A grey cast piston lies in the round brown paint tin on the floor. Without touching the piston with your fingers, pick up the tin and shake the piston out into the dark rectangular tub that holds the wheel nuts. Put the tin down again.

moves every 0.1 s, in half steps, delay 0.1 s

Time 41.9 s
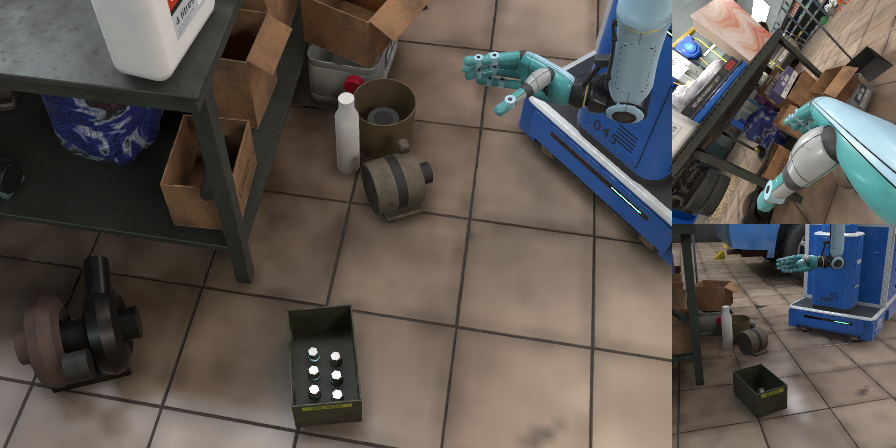C555 R560773523405506468469506595114t518487647i525624648m505625649r485625645l467623622e609667492

hold
R497510509505498496500t500503501i500496501m500496500r500496500l500497501
R492526521511496490500t500507501i500493501m500493500r500493500l500495503
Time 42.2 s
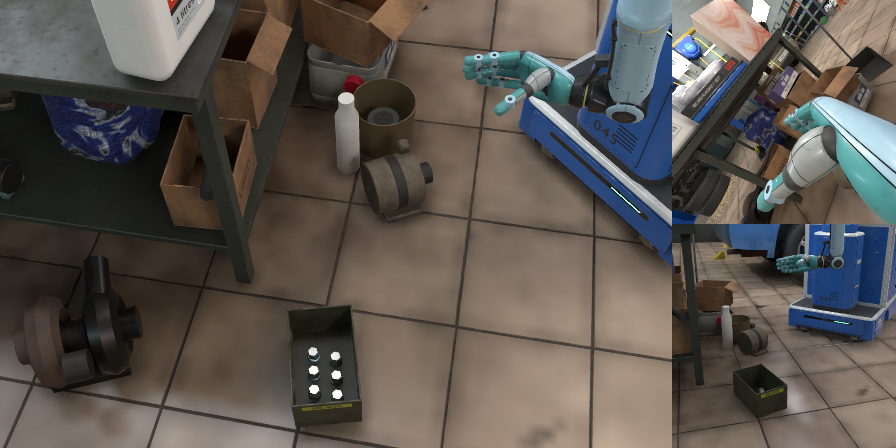C555 R560773523405506468469506595114t518487647i525624649m505624649r485625645l467623623e609667492

R487544536522494482500t500510501i500491500m500490500r500490500l500493504
R480560549528490476500t500510500i500491500m500490500r500490500
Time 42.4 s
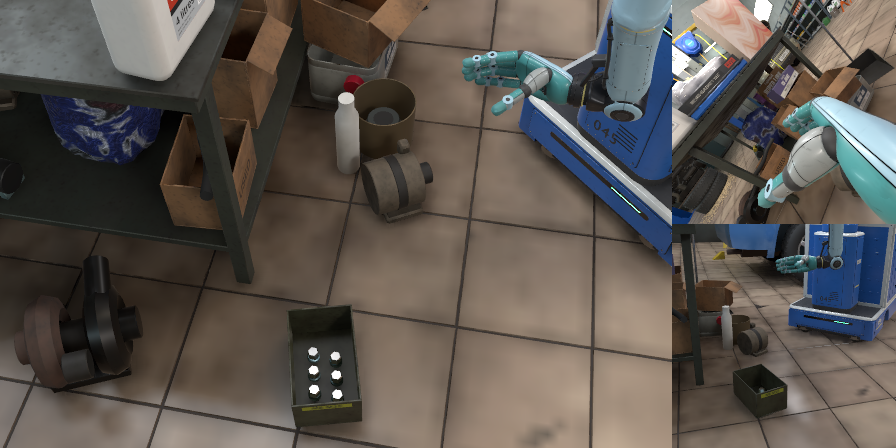C555 R559776525406510467468503595107t518493648i525618650m505619649r485619645l466619624e607668494

R476570556533488472500t500510500i500491500m500490500r500490500l501494503
R474578561534488470500t500510500i500490500m500490500r500490500l500494502
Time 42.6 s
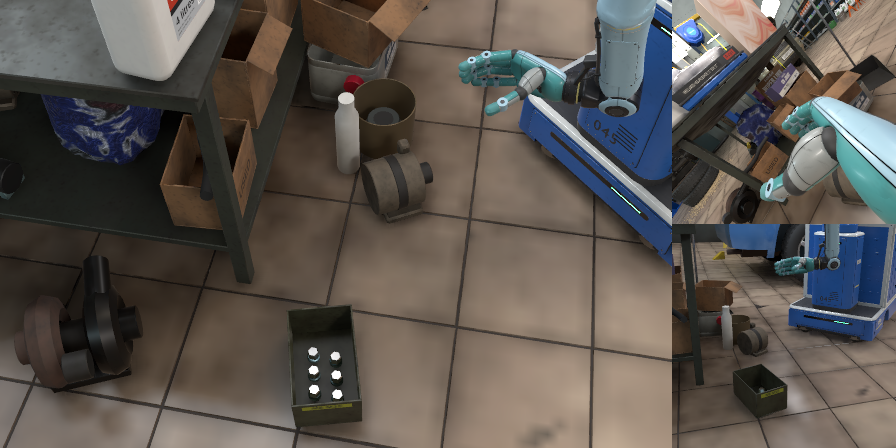C555 R558781528408519466465498594094t518500648i525612649m505612649r485612645l467614627e602670497

R474580563536488469500t500503500i500499500m500499500r500495500l500494502
R473580564538488469500t500513500i500494500m500496500r500495500l500494502
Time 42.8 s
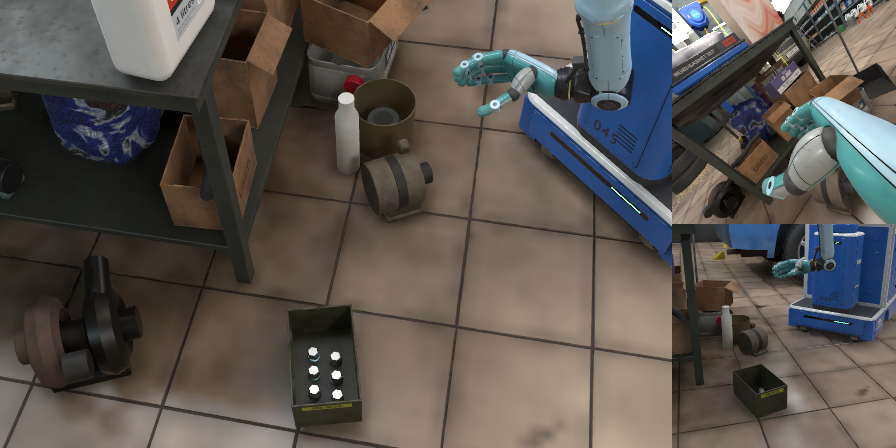C555 R555788533411529465462492592082t518506648i525605649m505606649r485606645l467610628e595674504

R475580565538486469500t500501500i500498500r500498500
R475580565538486469500t500501500i500497500m500495500r500498500
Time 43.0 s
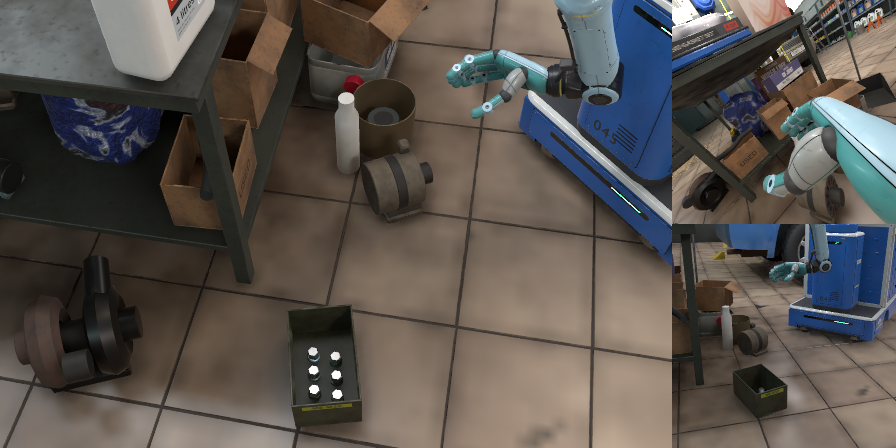C555 R553795538415540466457486589076t518511648i525604650m505605649r485604645l467606630e588677512

R480582566536486469500t500507500i500496500m500497500
R481584565536484469500t501518499i500492500m500496500
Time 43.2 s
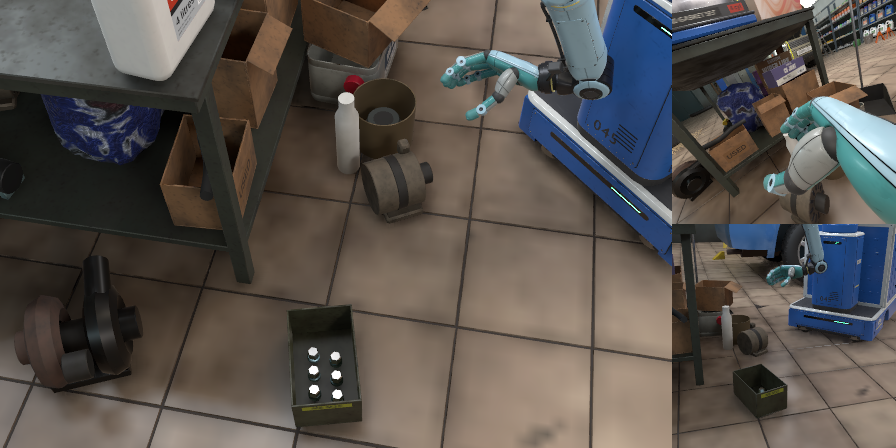C555 R552802543420551467453480586075t518510648i525603649m505603649r485603645l467605630e581680521

R484586566536484469500t500500499i500499500m500499500
R485586568536482469500t500491500i500504500m500501500
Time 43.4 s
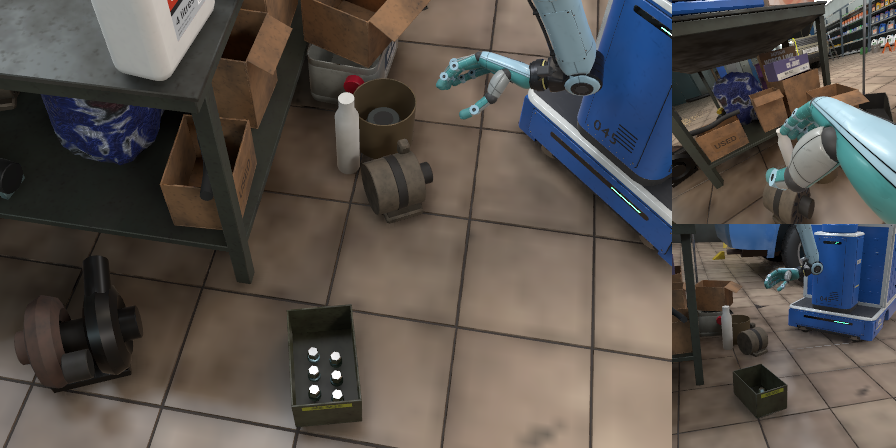C555 R550809549426560470447476581060t518521648i525597650m505600649r485603645l467605630e576683531

R485586568536482469500i500505500
R485588570536480469500
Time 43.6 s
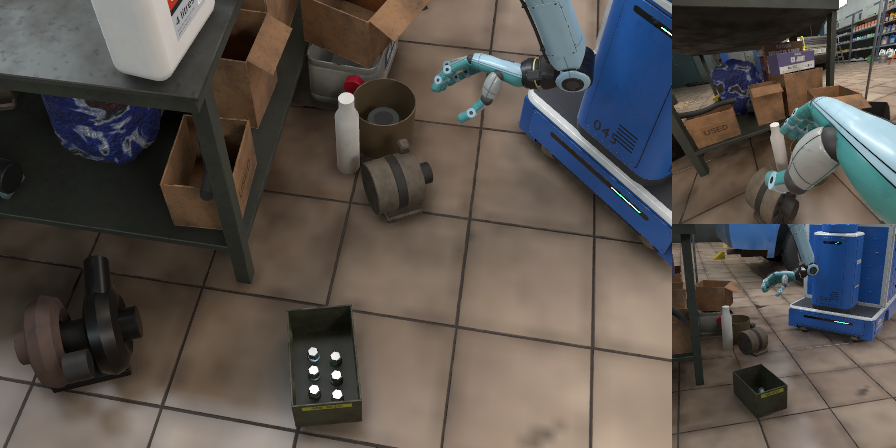C555 R549817554433569473441473576071t518512648i525601650m505601649r485603645l467605630e572686541

R480586572534480470500
R476584575534478470500
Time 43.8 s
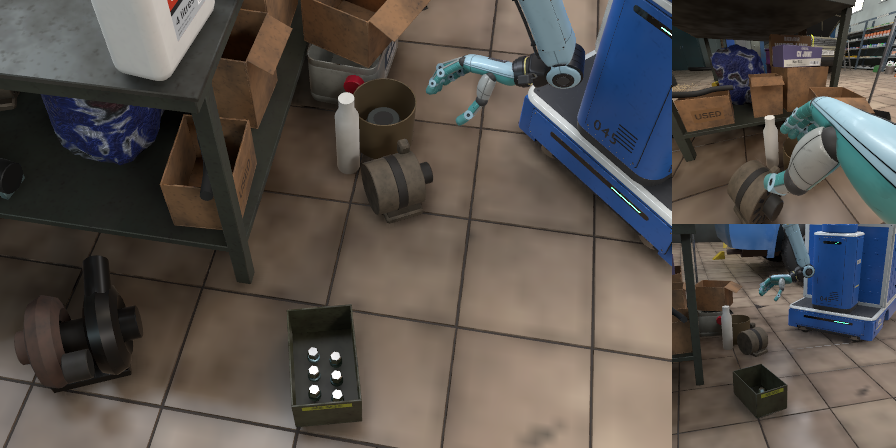C555 R548824560440577477435471570074t518510648i525602650m505602649r485603645l467605630e570688551

R469578580532476470500
R466576583532476470500
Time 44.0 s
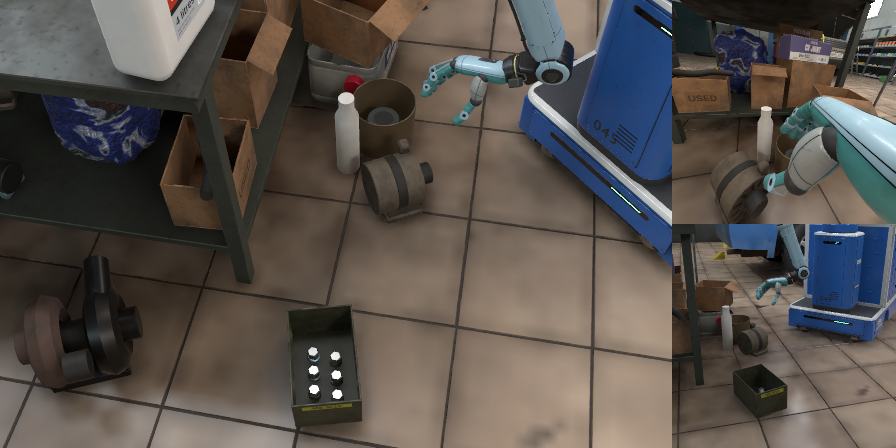C555 R546832566448583481428470563075t518510648i525602650m505602649r485603645l467605630e568691561

R464570588533474472500
R463564592532474475500
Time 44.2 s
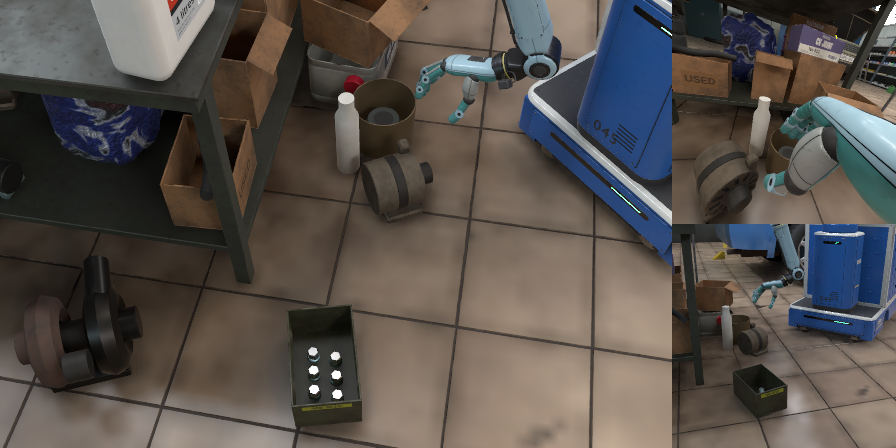C555 R544838573456589485422471555075t518510648i525602650m505602649r485603645l467605630e568692571

R465558592530474475500
R467554587527476479500
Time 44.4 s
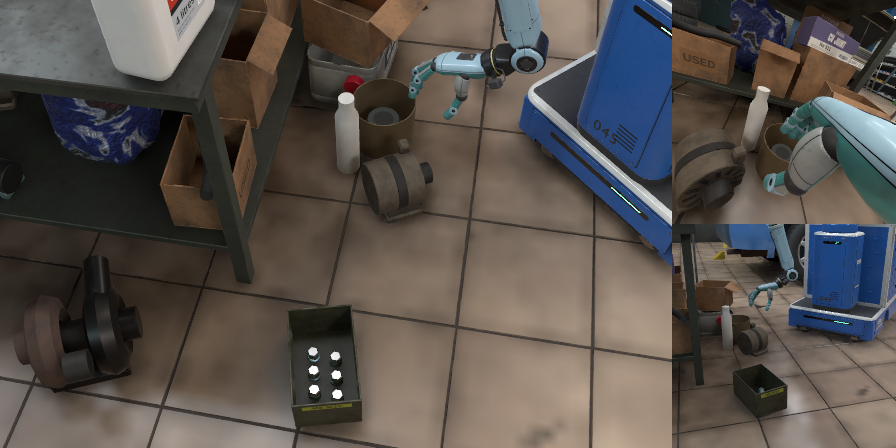C555 R541843580463592490416472547075t518510648i525602650m505602649r485603645l467605630e568694579

R474550574523480482500
R481548559518484486500
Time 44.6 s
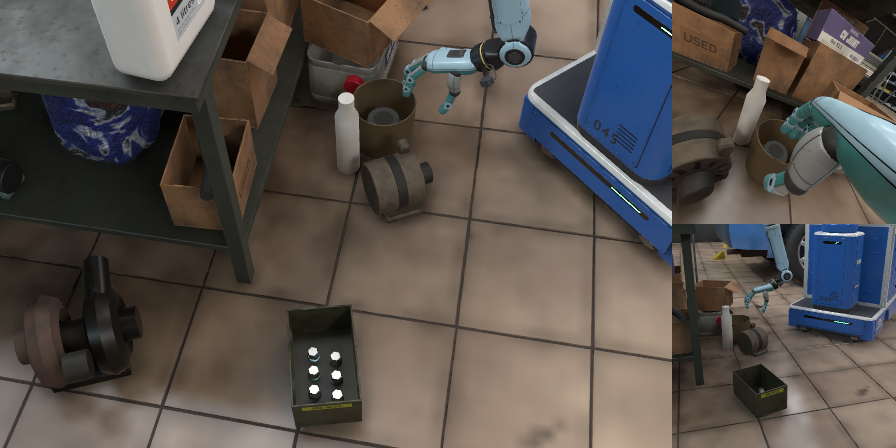C555 R539848587469595495412474539075t518510648i525602650m505602649r485603645l467605630e568695587

R487538538512490492500
R494524521
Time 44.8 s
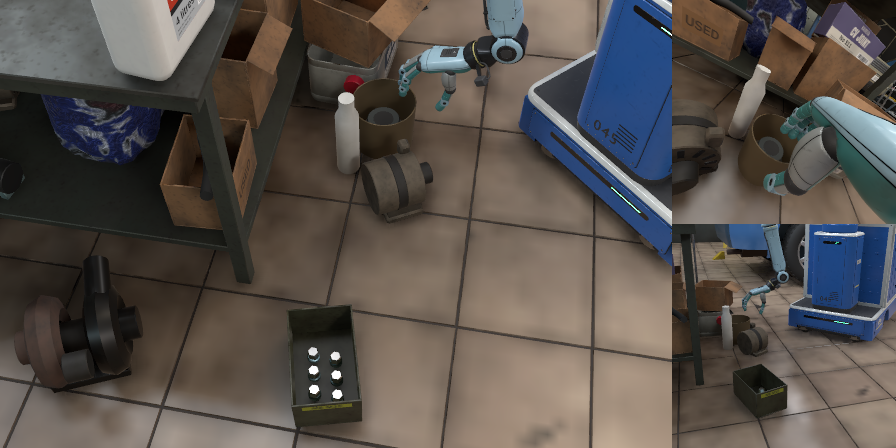C555 R537852592473596498409475533075t518510648i525602650m505602649r485603645l467605630e569697591

hold
hold
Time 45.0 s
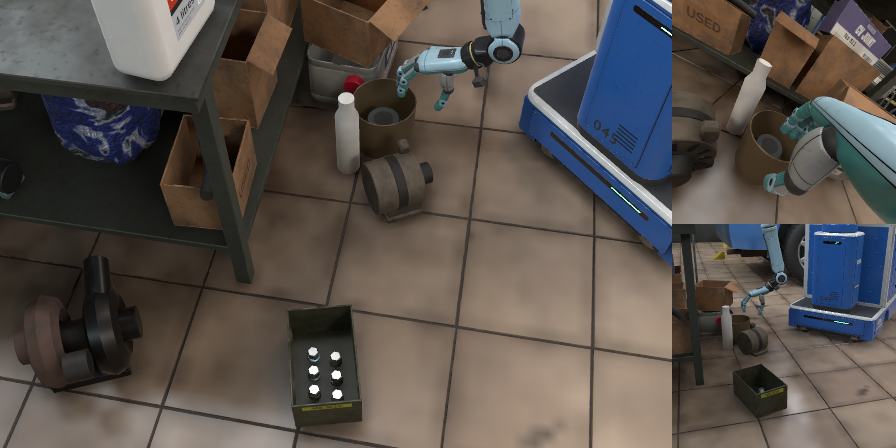C555 R537854594474597499408476532075t518510648i525602650m505602649r485603645l467605630e569698593

hold
Rt500501500r500503500l500499500
Rt500519500r500504500l496496501
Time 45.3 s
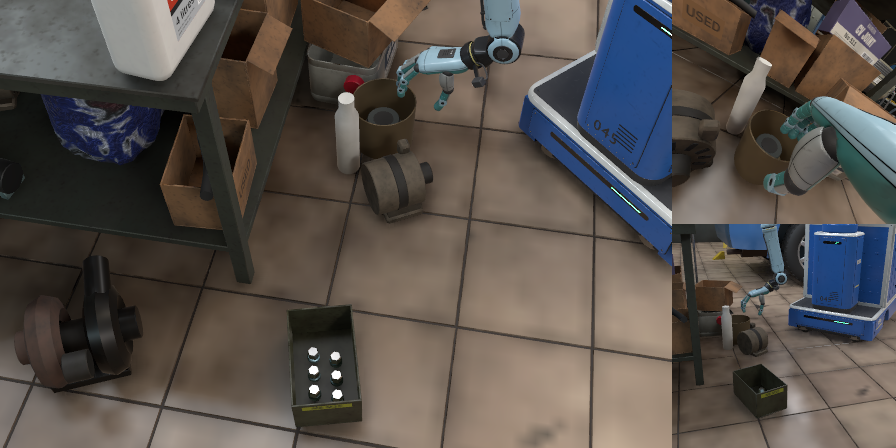C555 R537854594474597500408476532075t518510648i525602650m505602649r485603645l467605630e569699594

Rt500522500l498488503
Rr500502500l498488502
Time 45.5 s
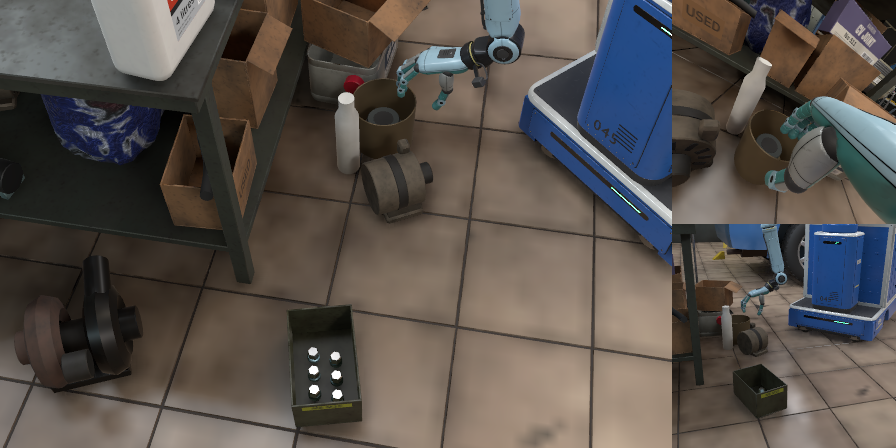C555 R537854594474597500408476532064t518520649i525602650m505602649r485606645l465602631e569699593

Rl499488502
Rl500488501
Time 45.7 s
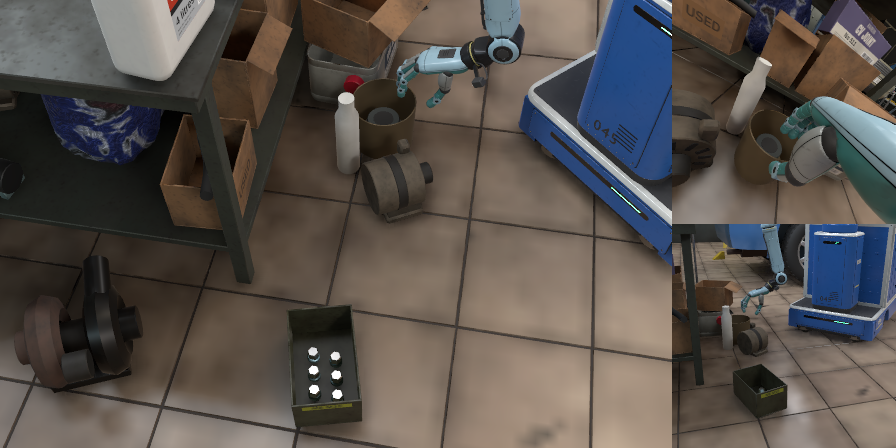C555 R537854594474597500408476532054t518531648i525602650m505602649r485607645l464592633e569699593

Rl500488500
Rl501488500
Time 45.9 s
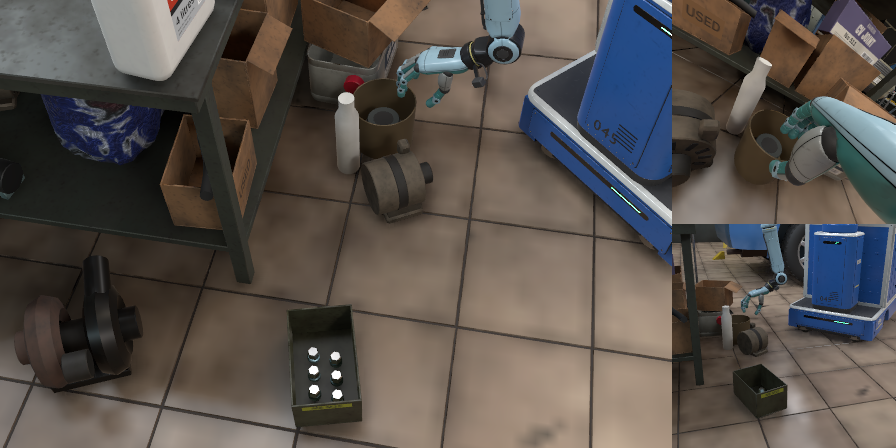C555 R537854594474597500408476532053t518531648i525602650m505602649r485607645l464585634e569699593

Rl502489499
Rl504489498
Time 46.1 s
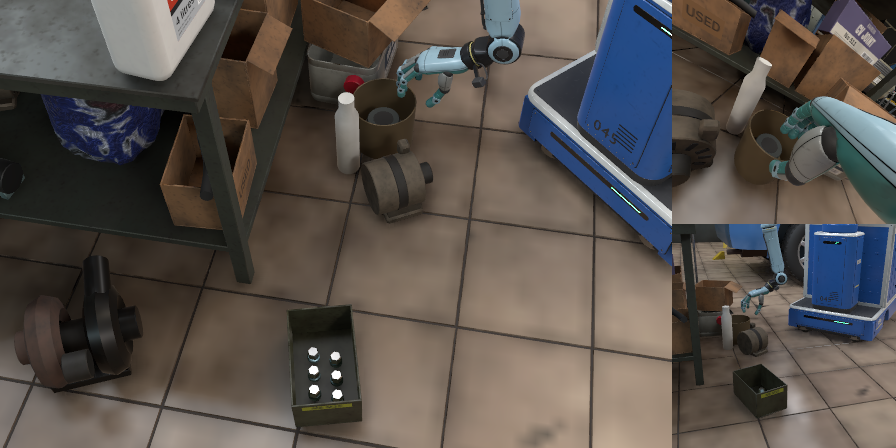C555 R537854594474597500408476532053t518532648i525602650m505602649r485607645l464577633e569699593

Rl504490498
Rl504490497
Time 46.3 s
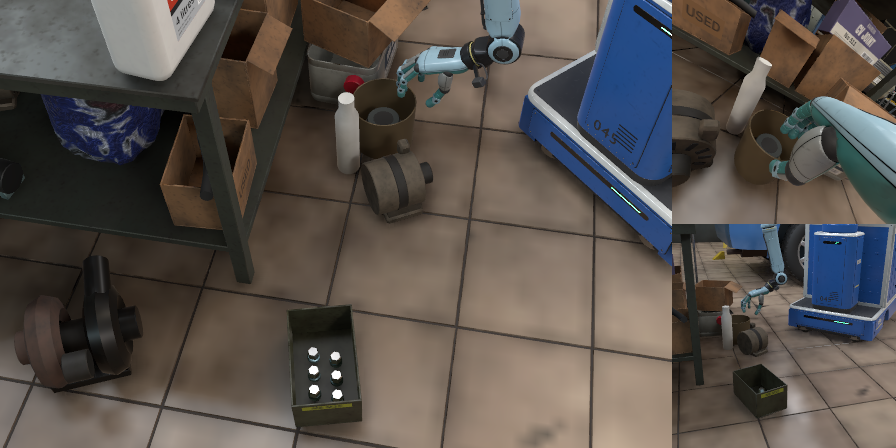C555 R537854594474597500408476532053t518532648i525602650m505602649r485607645l467569632e569699593

Rl504492497
Rl503494498
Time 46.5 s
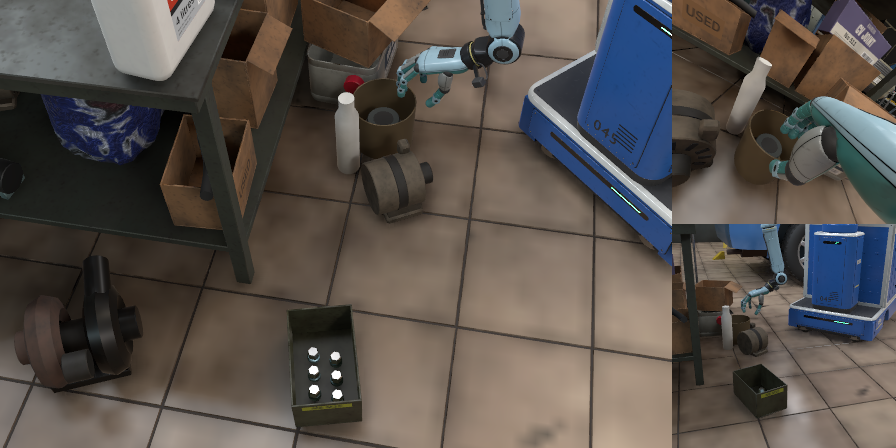C555 R537854594474597500408476532052t518532648i525602650m505602649r485607645l470563630e569699593

Rl502496498
R502508499l501497498
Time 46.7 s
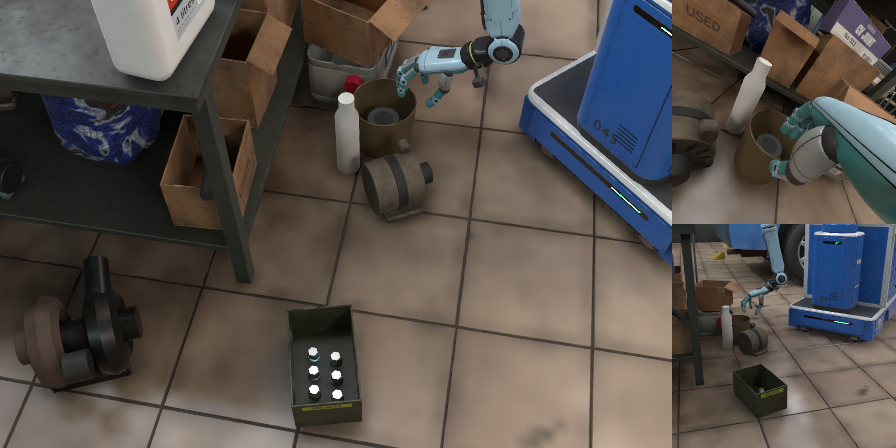C555 R537854594474597500408476532052t518532648i525602650m505602649r485607645l472559629e569699593

R503526501
R503546503l501498498
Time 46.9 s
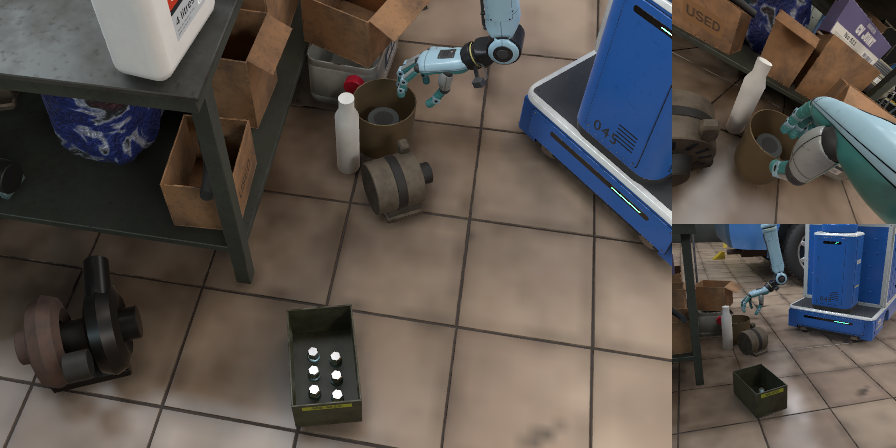C555 R537855594474597500408476532052t518532648i525602650m505602649r485607645l472557627e569699593

R503564503l501498498
R503570501l501498498
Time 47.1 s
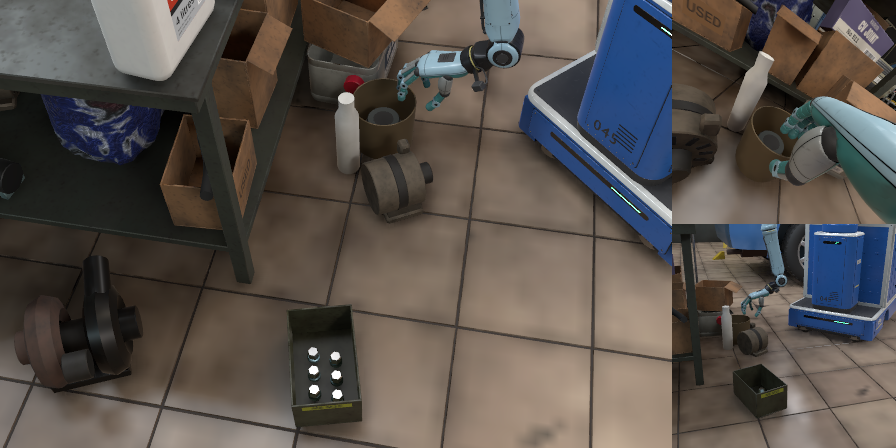C555 R537859594474597500408476532052t518532648i525602650m505602649r485607645l473556626e569702594

R500568500l501497498
R500562500l501497498
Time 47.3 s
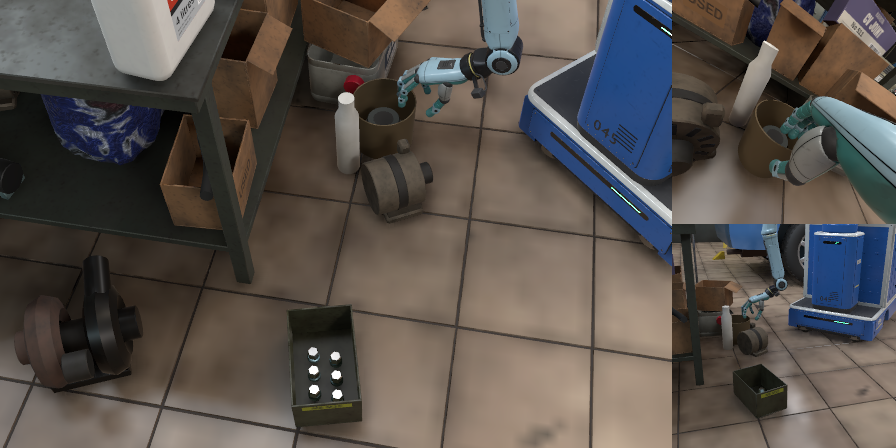C555 R538865594474597499408476532052t518532648i525602650m505602649r485607645l473554625e570708594

R500558500l501498498
R502552499l501499498
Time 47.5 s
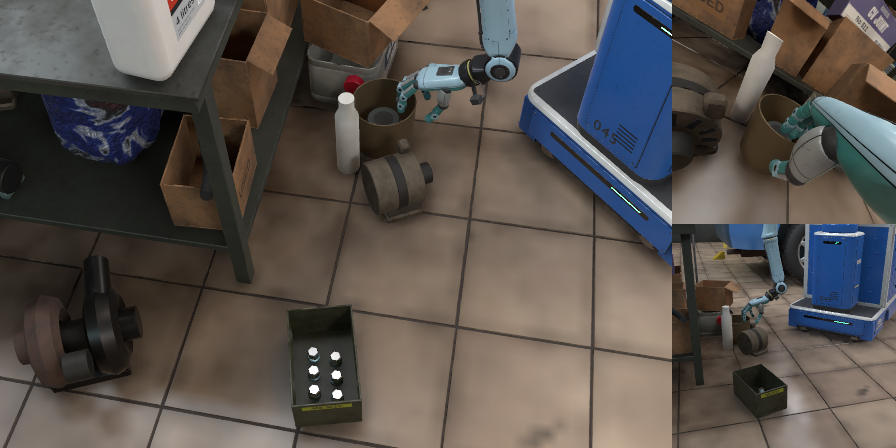C555 R537870594474597499408476532052t518532648i525602650m505602649r485607645l474552623e570713594

R500544500l501499498
R500532500l501498498
